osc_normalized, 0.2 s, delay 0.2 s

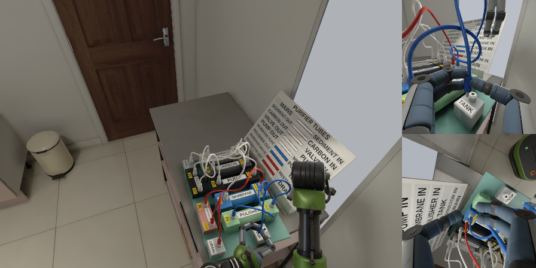R 688 -159 1061, 13 -5 -99, -89 44 -14, 22, tips 0 -20 130, 12 19 131, -12 19 130. L 576 -55 977, 94 -33 9, -33 -94 -3, 4, tips 0 10 125, 12 -11 130, -12 -13 131. Base. Camera 195 76 1757, 70 16 -70, 23 -97 1

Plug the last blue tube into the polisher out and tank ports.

[0.003, -0.001, 0.000, 0.000, 0.000, 0.000, 0.65, 0.000, 0.000, 0.000, 0.000, 0.000, 0.000, 0.000, 0.000, 0.000, 0.019, -0.012, -0.048, 0.000, 0.000, 0.000, 1.00, 0.000, 0.000, 0.000, 0.000, 0.000, 0.000, 0.000, 0.000, 0.000, 0.000, 0.000, 0.000]
